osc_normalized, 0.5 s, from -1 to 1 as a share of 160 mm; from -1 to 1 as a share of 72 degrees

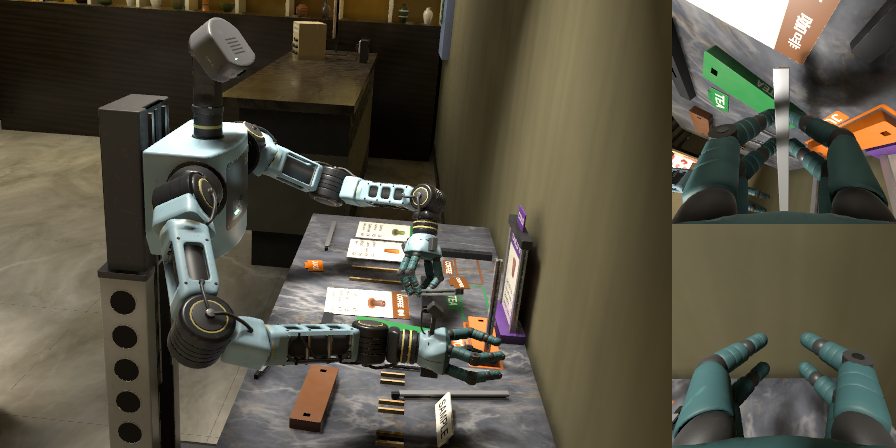R 649 -324 161, 100 -2 -3, -2 -100 1, 33, tips 18 -25 130, 19 25 131, -19 25 131, -19 -25 131. L 532 79 92, -3 -51 -86, 88 40 -27, 6, tips 18 9 129, 19 -13 130, -19 -12 131, -19 10 130. Base. Camera 445 -1426 782, -7 94 -34, 99 10 5

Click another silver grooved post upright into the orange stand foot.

[-0.001, 0.002, 0.002, 0.000, 0.000, 0.000, 0.40, 0.000, 0.000, 0.000, 0.000, 0.000, 0.000, 0.000, 0.000, 0.000, 0.000, 0.000, 0.000, 0.046, 0.107, 0.084, -0.266, 0.166, 0.314, 1.00, 0.000, 0.000, 0.000, 0.000, 0.000, 0.000, 0.000, 0.000, 0.000, 0.000, 0.000, 0.000, 0.000, 0.000, 0.000]
